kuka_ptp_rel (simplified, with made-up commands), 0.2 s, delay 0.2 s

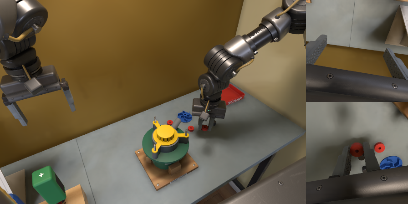R joints 120 15 -127 116 -52 15 -139, 465 -139 865, 0 0 -100, 57 82 0, 25. L joints 143 29 -136 89 -77 44 136, 532 343 1087, 0 0 -100, 0 100 0, 110. Torso joints 624. Camera 70 231 1432, 71 -29 -65, -41 -91 -4

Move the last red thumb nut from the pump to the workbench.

R: PTP_REL {A1 -2.22, A2 0.40, A3 0.76, A4 -0.81, A5 -1.09, A6 -1.31, A7 -0.85}
R: GRIP(0.0)
L: PTP_REL {A1 -0.12, A2 -0.21, A3 0.03, A4 -0.15, A5 0.01, A6 0.05, A7 0.05}
